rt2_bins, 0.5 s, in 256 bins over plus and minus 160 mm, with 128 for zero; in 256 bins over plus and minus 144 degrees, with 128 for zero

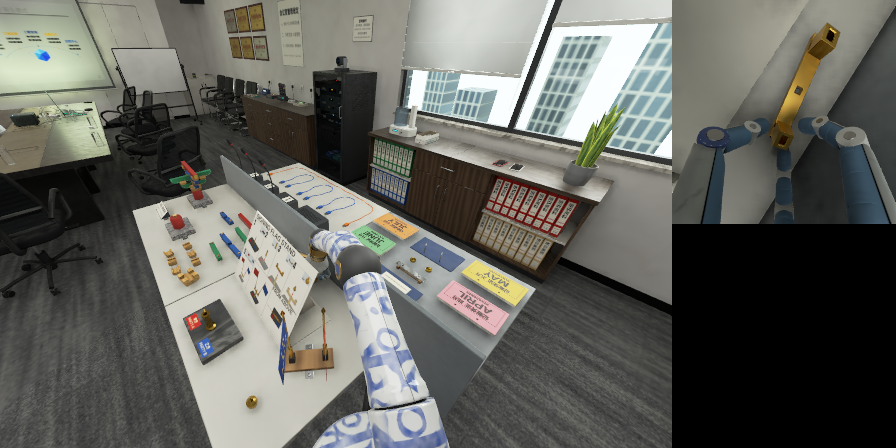R 752 25 32, 31 7 -95, 47 -88 8, 39, tips 0 -28 147, 24 13 147, -24 14 146. Base. Camera 25 128 798, 79 -21 -58, -26 -97 0

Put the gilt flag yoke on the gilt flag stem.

0 128 128 128 128 128 128 202 128 131 128 125 126 128 131 126 128 128 128 128
